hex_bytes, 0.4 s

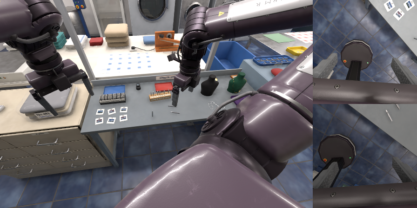R 116 388 399, 0 100 0, 68 0 73, 110. L -271 306 290, 0 100 0, 68 0 73, 110. Camera 1570, 0 74 67, 100 0 0

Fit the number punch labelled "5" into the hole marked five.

88D7FE7F18057FB8015D18068027F9800800800000
